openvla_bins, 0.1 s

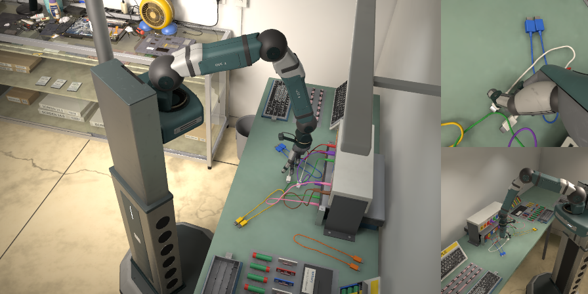R 289 103 1655, -13 98 13, 16 -11 98, 0, tips 55 45 117, 21 45 120, 5 40 64. Base. Camera 1255, 0 -72 -69

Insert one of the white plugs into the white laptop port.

129 132 131 128 128 130 0 128 129 128 128 128 128 128 128 128 128 128 128
